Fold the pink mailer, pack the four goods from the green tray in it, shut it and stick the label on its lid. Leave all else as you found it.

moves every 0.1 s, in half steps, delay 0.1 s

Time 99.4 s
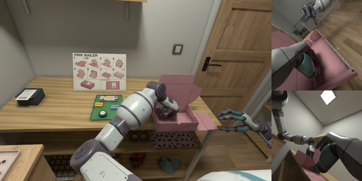C534 R634639385413544521457410510070t521513653i530603655m505603655e710652268 L560656411495598517400497492022t521464653i530422654m505419655e468626320

R504568504501504504500e473522484
R502594514501506507500e457530490 Li502480504
R498584534501504507500e457526514
R492550555e468516542
R489514569500502500500e481504560 Li502479503
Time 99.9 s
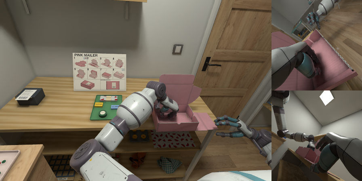C534 R634655389411539524462408510070t521513653i530603655m505603655e700658270 L559656411495598517400497492023t521464653i530422655m505419655e468626320

R489478560
R491442535499500499500
R486424515499498499500 Li502479503
R473420508500496500500e519484521 Li502478503
R454428509500494500500
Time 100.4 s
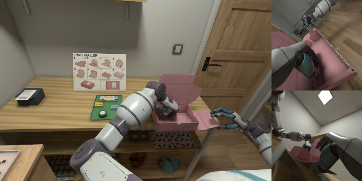C534 R631643399411540523462408510071t521512653i530603655m505603655e702656280 L559656411495598517400497492023t521464653i530421654m505419655e468626320

R440438508499492499500 Li502478503
R429450507497492497500
R420460504499492496500e492494536 Li502477503
R415472503500492494500t500502500e489494539 Li502477504
R412484503499490493500e485496543
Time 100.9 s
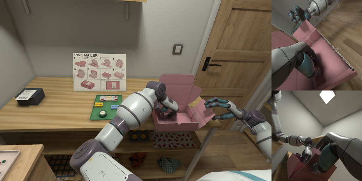C534 R613628399411543517458410507071t521512653i530603655m505603655e701653289 L559656411495598517400496492023t521464653i530420654m505419655e468626320

R444492507498486491500e494488545
R519498515498484489500e523468544
R579504526498482486500e541454541 Li502477503
R599516530498482486500t500505500i500498500m500498500e543452539
R594526534497484484500t501507500i500496500
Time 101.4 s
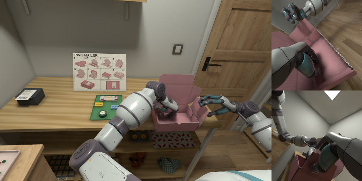C534 R614627400415552504448415502070t521513653i530603655m505603655e706645301 L559656411495598517400497492023t521464653i530420655m505419655e468626320

R588532537498488483500t501507500m500497500
R584528535500490484500t500507499i500495499m500496499
R586522531500492484500t500507499i500494499m500495499
R586518528499494487500t499500500i500498500m500498500e527458524
R582522526499494487500t500500501i500497501m500496501e524462524
